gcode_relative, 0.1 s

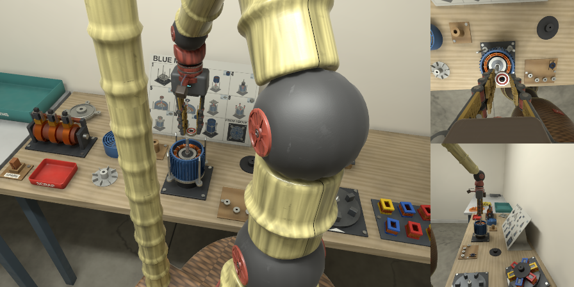R 367 387 1039, 0 -1 -100, 37 -93 1, 30. Base. Camera -227 -27 1614, 65 37 -66, 52 -85 4

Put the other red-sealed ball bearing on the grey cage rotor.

G91 G1 X0.1 Y2.2 Z-3.7 A0.0 B0.0 C0.0 S19.0
